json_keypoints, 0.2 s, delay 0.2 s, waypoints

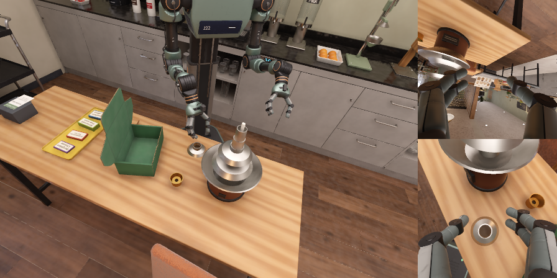R 511 -201 149, 57 15 -81, 37 -92 9, 65, tips 0 -42 145, 12 40 146, -12 40 146. L 557 173 237, 75 -33 -57, 32 94 -13, 70, tips 0 44 145, 12 -43 147, -12 -43 147. Base. Camera 1150 -442 814, -64 28 -72, 32 94 9
{"right": {"points": [442.6, -219.1, 245.9, 494.6, -161.6, 144.9, 526.5, -240.3, 152.4], "thumb": [0.0, -42.0, 145.4], "index": [11.5, 40.5, 146.2], "middle": [-11.5, 40.2, 146.3]}, "left": {"points": [467.0, 212.7, 305.4, 571.0, 214.8, 230.6, 542.6, 130.6, 242.6], "thumb": [0.0, 43.8, 145.4], "index": [11.5, -43.1, 147.0], "middle": [-11.5, -42.9, 146.5]}, "base": [0.0, 0.0, 0.000]}

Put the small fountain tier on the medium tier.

{"right": {"points": [412.9, -227.6, 200.6, 447.7, -174.8, 90.0, 479.6, -254.3, 95.3], "thumb": [0.0, -42.5, 145.4], "index": [11.5, 40.8, 146.2], "middle": [-11.5, 40.6, 146.3]}, "left": {"points": [467.1, 212.3, 305.3, 571.1, 214.4, 230.5, 542.8, 130.4, 242.3], "thumb": [0.0, 44.1, 145.4], "index": [11.5, -43.5, 147.0], "middle": [-11.5, -43.3, 146.5]}, "base": [-0.1, 0.1, 0.001]}
